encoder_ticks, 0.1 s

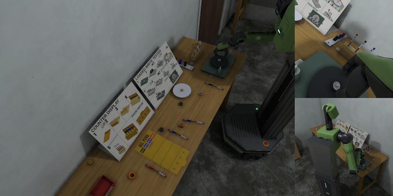R joints -21 20 126 -72 34, 358 -257 91, -2 2 -100, 93 -36 -3, 38, tips 15 21 124, 24 74 126, 6 74 126, -10 40 66. Torso joints 820. Base. Camera 690 1028 1294, 14 -58 -80, -99 -9 -11
1805,2273,3479,1225,2432,38,15,21,124,24,74,126,6,74,126,-10,40,66,820,0,0,2048

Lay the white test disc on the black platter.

1817,2286,3533,1152,2458,38,15,21,124,24,73,125,6,73,126,-10,40,66,820,0,0,2048
